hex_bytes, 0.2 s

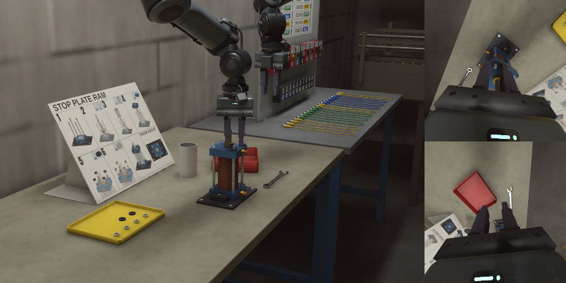R 187 309 1748, 0 100 0, 89 0 -45, 30. L 62 390 1431, 0 100 0, -100 0 4, 25. Base. Camera 564, 0 26 96, 100 -1 0

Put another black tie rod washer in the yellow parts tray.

800800800800800800AE58057FB888800800800DF2800800800
